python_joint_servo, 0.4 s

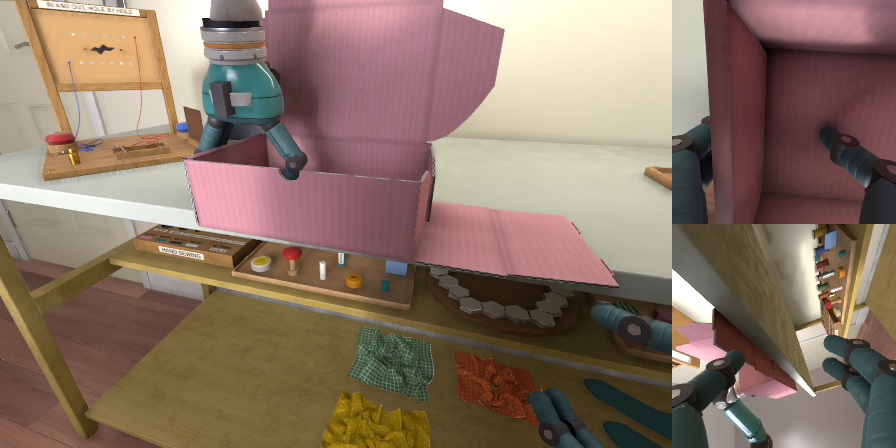R joints -1 12 -7 116 -76 28 -80, 409 -108 727, 78 62 0, -18 24 -95, 71, tips 0 -45 146, 12 44 147, -12 44 146. L joints 82 67 -52 110 -107 92 -32, 520 235 801, 14 5 -99, -2 -100 -6, 64, tips 0 41 145, 12 -40 147, -12 -40 146. Torso joints 380. Base. Head 17 25. Camera 182 27 936, 86 26 -43, 29 -96 0
right.servo_j([-0.023, 0.206, -0.121, 2.024, -1.321, 0.485, -1.400])
right.gripper.move(0.071)
right.move_thumb(0.000, -0.045, 0.146)
right.move_index(0.012, 0.044, 0.147)
right.move_middle(-0.012, 0.044, 0.146)
left.servo_j([1.433, 1.176, -0.915, 1.917, -1.869, 1.599, -0.561])
left.gripper.move(0.064)
left.move_thumb(0.000, 0.041, 0.145)
left.move_index(0.012, -0.040, 0.147)
left.move_middle(-0.012, -0.040, 0.146)
torso.move(0.380)
base.move(0.000, 0.000, 0.000)
head.move(0.296, 0.445)

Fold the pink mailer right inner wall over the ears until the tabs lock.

right.servo_j([0.076, 0.313, -0.213, 2.115, -1.648, 0.324, -0.985])
right.gripper.move(0.072)
right.move_middle(-0.012, 0.044, 0.147)
left.servo_j([1.433, 1.166, -0.928, 1.913, -1.884, 1.605, -0.557])
left.gripper.move(0.066)
left.move_thumb(0.000, 0.043, 0.146)
head.move(0.294, 0.445)
